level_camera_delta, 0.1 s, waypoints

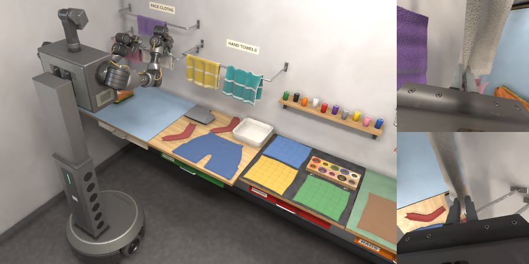R -172 843 2011, 20 88 43, 51 -47 72, 12. L -361 855 2129, 53 56 64, -32 83 -46, 6. Base. Camera 2112, 2 60 80, 100 -3 0

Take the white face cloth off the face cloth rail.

R499500500500500500498 L500501501500500501499 B500500500
